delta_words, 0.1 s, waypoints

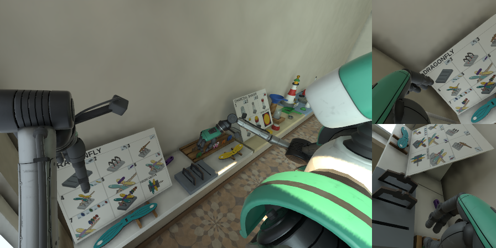R 125 586 713, -17 99 4, -94 -15 -30, 13, tips 15 33 124, 24 61 125, 6 61 125, -10 40 66, -21 39 60. L -228 294 274, 0 100 0, 63 0 -77, 96, tips 15 12 123, 21 -106 124, 4 -106 125, -13 -107 122, -28 -104 102. Base. Camera 1498, 2 51 86, 100 -4 0

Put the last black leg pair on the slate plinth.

R right 30 away 70 tipaway 1 cw 16 tipleft 5 open 1t500500500i500501500m500500500r500500500l500500500 L right 1 tipaway 0 B500500500
